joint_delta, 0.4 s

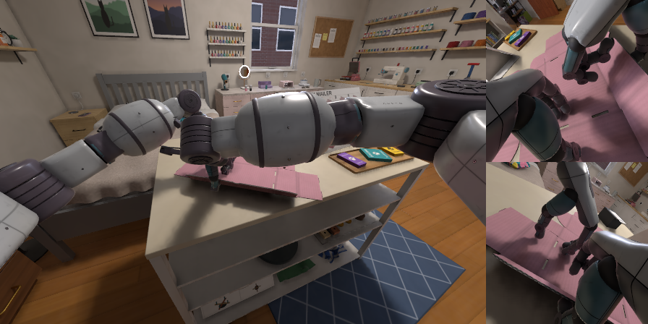R joints 139 20 -98 112 55 -95 106, 732 84 835, 10 -3 -99, 97 -24 11, 27, tips 24 25 133, 25 91 135, 9 54 93. L joints 117 34 -66 76 102 -84 -53, 852 117 826, 1 8 -100, 6 100 8, 56, tips 21 -20 153, 30 -96 155, 5 -96 155. Torso joints 219. Base. Head 1 32. Camera 284 2 1186, 85 2 -53, 2 -100 0

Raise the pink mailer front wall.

R514545503491509528452498t499501499i500500500m500500500 L498496485501483497499505t500500500i503491501m501499500 T499 B500500500 E500500
